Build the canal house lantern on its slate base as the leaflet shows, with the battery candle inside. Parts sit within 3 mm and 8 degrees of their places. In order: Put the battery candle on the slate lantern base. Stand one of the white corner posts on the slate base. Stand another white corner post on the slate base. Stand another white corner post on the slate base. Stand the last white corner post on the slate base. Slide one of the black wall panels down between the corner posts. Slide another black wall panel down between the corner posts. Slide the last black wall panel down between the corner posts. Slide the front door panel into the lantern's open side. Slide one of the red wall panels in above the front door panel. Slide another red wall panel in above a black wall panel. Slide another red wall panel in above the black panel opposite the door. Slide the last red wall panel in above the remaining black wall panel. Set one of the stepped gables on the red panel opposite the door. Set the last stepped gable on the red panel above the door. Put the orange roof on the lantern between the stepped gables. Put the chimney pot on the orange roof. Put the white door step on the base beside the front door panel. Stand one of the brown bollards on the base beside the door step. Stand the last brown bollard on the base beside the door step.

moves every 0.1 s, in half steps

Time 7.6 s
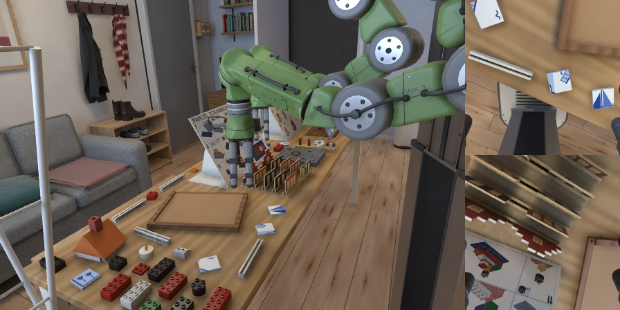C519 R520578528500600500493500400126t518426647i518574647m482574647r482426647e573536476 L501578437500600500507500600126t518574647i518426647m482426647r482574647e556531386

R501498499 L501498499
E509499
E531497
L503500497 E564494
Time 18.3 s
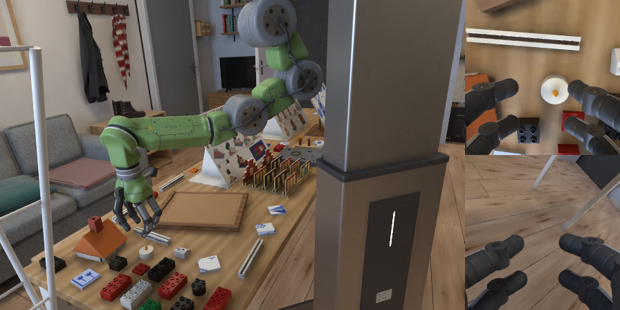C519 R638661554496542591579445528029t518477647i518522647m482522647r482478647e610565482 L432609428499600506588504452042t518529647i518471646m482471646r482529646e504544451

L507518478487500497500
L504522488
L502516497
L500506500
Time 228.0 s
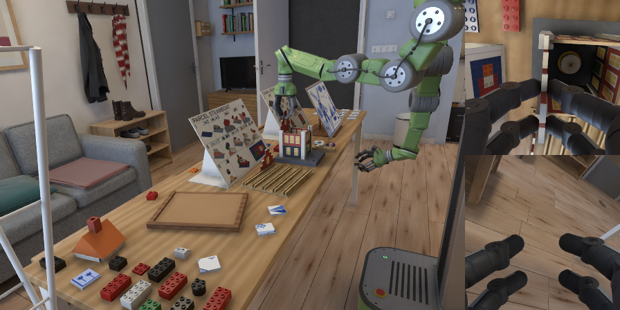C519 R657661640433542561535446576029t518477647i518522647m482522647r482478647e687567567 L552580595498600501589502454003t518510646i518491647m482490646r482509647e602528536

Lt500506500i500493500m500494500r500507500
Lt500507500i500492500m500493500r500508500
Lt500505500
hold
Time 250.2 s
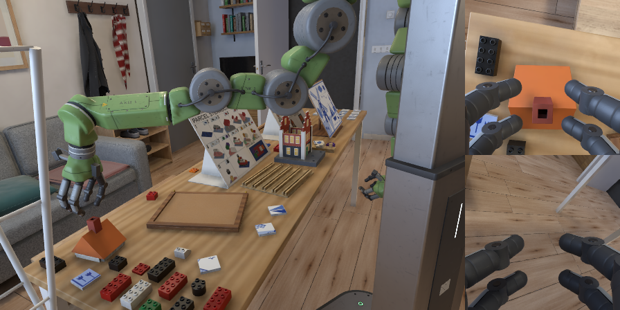C519 R638661568472542586568445548029t518477647i518522647m482522647r482478647e629567489 L394595436476597509535500594036t518526647i518474647m482474646r482526646e485525437

L504518499
L506528498
L506530498
L506530498
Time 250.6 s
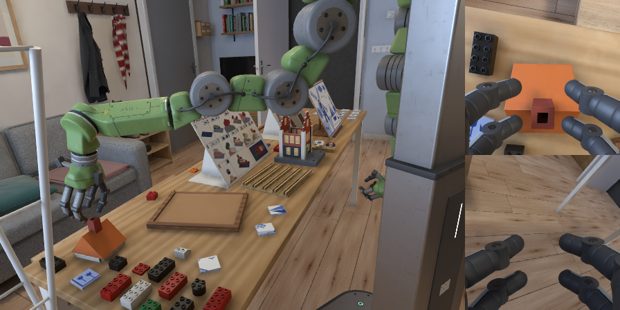C519 R638661568472542586568445548029t518477647i518522647m482522647r482478647e629567489 L394600436477597509535500594036t518526647i518474647m482474646r482526646e485527437

L504524499
L503520500
L503514500
hold
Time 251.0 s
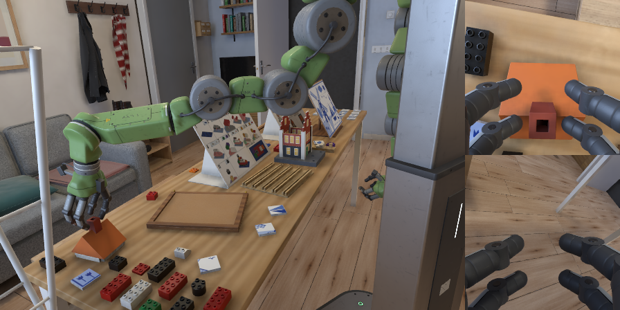C519 R638661568472542586568445548029t518477647i518522647m482522647r482478647e629567489 L394605436477597509535500594036t518526647i518474647m482474646r482526646e485529437

L502500499
Lt500497500i500503500m500502500r500498500
Lt500492500i500508500m500508500r500492500e508536501
Lt500489500i500511500m500511500r500489500
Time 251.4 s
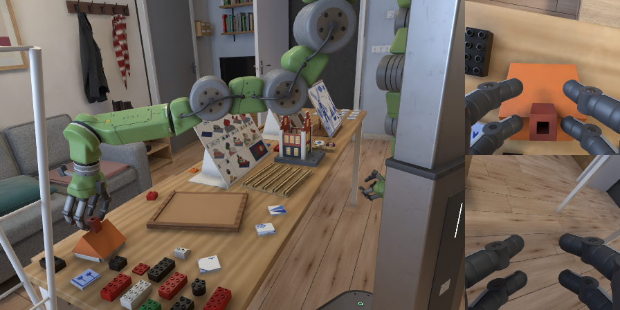C519 R638661568472542586568445548029t518477647i518522647m482522647r482478647e629567489 L394606436476597509535500594031t518523647i518476647m482476646r482524646e485530437

Lt500496499i500506499m500505499r500495499e508530501
Lt500489496i500517494m500517494r500483494
Lt500482491i500526487m500527487r500473487e507526500
Lt500478489i500531483m500534482r500466482e507526500
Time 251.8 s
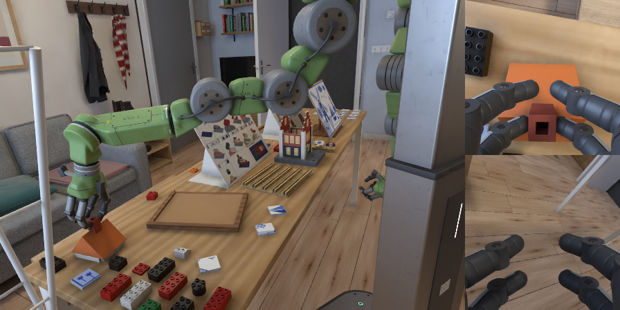C519 R638661568472542586568445548029t518477647i518522647m482522647r482478647e629567489 L394606436476597509535500594000t518509643i518494642m482483646r482517646e485530437

Lt500485492i500520488e507526500
Lt500493497i500510495m500525488r500475488e507526500
Lt500501500i500499500m500515494r500485494e507526500
Lt500508502i500490504m500505498r500495498e507526500
Lt500510503i500487505m500502500r500498500e507526500
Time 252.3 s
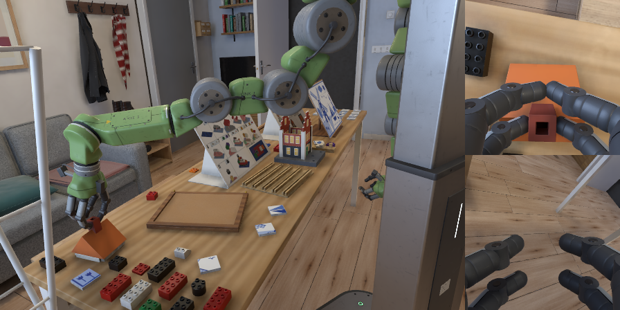C519 R638661568472542586568445548029t518477647i518522647m482522647r482478647e629567489 L394606436476597509535500594000t518510643i518495641m482483646r482518646e485530437

Lt500504502i500494503m500507498r500493498e507526500
Lt500491497i500511495m500520492r500479492e507526500
Lt500480491i500527485m500532483r500467483e507526500
Lt500482491i500525485m500534482r500466482e507526500
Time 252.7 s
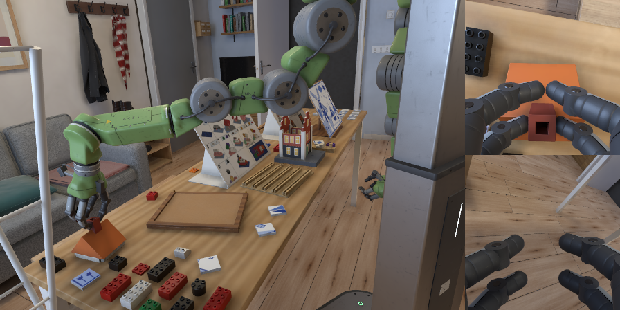C519 R638661568472542586568445548029t518477647i518522647m482522647r482478647e629567489 L394606436476597509535500594000t518508642i518496641m482483646r482517646e485530437

Lt500491495i500514492m500530485r500471485e507526500
L504496499t500498498i500504498m500521491r500480491
Lt500505501i500494502m500511496r500490496
Lt500511503i500486505m500502499r500499499
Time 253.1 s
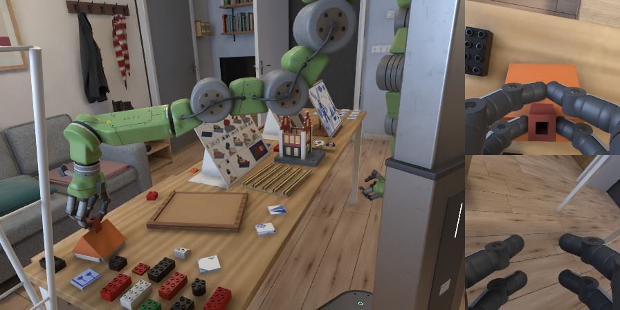C519 R638661568472542586568445548029t518477647i518522647m482522647r482478647e629567489 L394606436476597509535500594000t518509642i518496640m482483646r482517646e485531437

hold
Lt500498499i500502499m500514494r500485494
Lt500484493i500521489m500528487r500472487
Lt500478490i500529484m500534482r500466482
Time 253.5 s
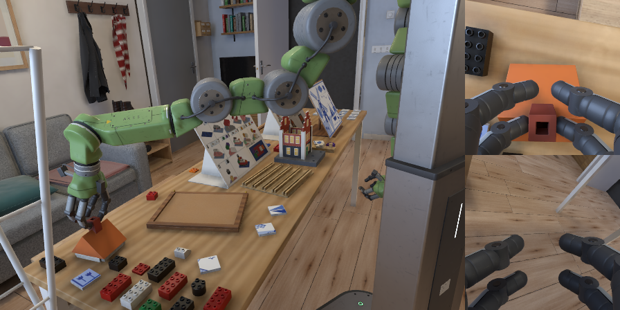C519 R638661568472542586568445548029t518477647i518522647m482522647r482478647e629567489 L394606436476597509535500594001t518511642i518493641m482483645r482517645e485531437

Lt500485493i500521488m500533482
Lt500494497i500508496m500525488r500475488
Lt500501501i500499501m500516494r500484494
Lt500508503i500489505m500506498r500494498
Lt500511504i500486506m500501500r500498500
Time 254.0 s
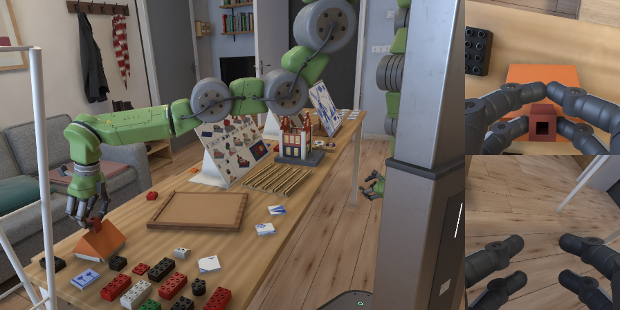C519 R638661568472542586568445548029t518477647i518522647m482522647r482478647e629567489 L394606436476597509535500594000t518510642i518495641m482483646r482518646e485531437

Lt500504502i500494503m500508498r500492498
Lt500490496i500513494m500522491r500478491
Lt500479490i500528484m500534482r500466482
Li500525485m500533481
